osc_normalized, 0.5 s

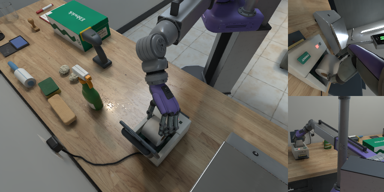R 468 781 146, 35 34 -87, -70 71 0, 59, tips 15 11 123, 21 84 123, 4 85 123, -13 76 120, -28 78 107. Camera 511 1017 643, 0 -57 -82, -100 4 -3

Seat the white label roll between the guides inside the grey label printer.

[0.013, 0.012, -0.045, 0.000, 0.000, 0.000, 0.06, -0.004, -0.018, 0.006, 0.000, 0.000, 0.000, 0.000, 0.000, 0.000, 0.000, 0.000, 0.000, 0.000, 0.000, 0.000]
